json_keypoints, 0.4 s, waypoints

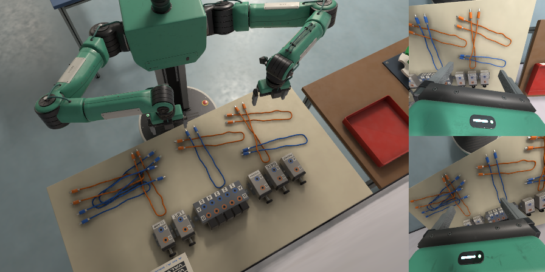R 496 -73 319, 0 0 -100, 0 100 0, 110. L 464 337 314, 0 0 -100, 0 100 0, 110. Base. Camera 1046 -67 1389, -41 10 -91, 24 97 -1
{"right": {"points": [495.8, -73.4, 439.4, 495.6, -138.5, 319.5, 495.6, -8.5, 319.4]}, "left": {"points": [463.8, 337.0, 434.3, 463.7, 401.9, 314.3, 463.7, 271.9, 314.3]}, "base": [0.0, 0.0, 0.000]}

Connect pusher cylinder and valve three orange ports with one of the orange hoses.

{"right": {"points": [497.3, -76.1, 438.8, 497.1, -141.2, 318.9, 497.2, -11.2, 318.8]}, "left": {"points": [465.4, 334.2, 434.5, 465.2, 399.2, 314.4, 465.2, 269.2, 314.5]}, "base": [-6.9, 7.0, 0.025]}
